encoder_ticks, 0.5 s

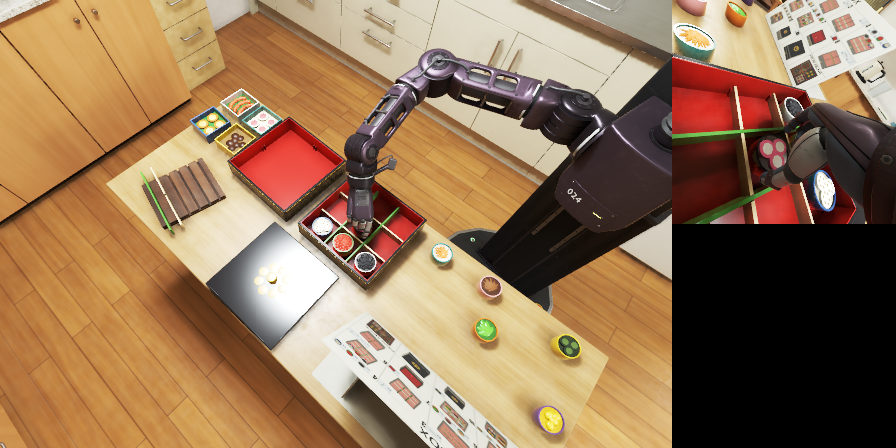R joints 90 66 -103 85 120 -51 -53, 513 -293 59, 0 -1 -100, 53 85 -1, 43, tips 13 2 105, 13 77 105, 5 37 61, -9 34 54, -18 33 47. Torso joints 592. Base. Camera 824 19 879, -27 -38 -89, -83 56 2
3076,2797,873,3011,3416,1467,1449,43,13,2,105,13,77,105,5,37,61,-9,34,54,-18,33,47,592,0,0,2048

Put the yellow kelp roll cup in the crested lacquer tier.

3184,2800,846,3198,3339,1464,1632,43,13,1,105,13,77,106,5,37,62,-9,34,55,-18,33,49,590,0,0,2048
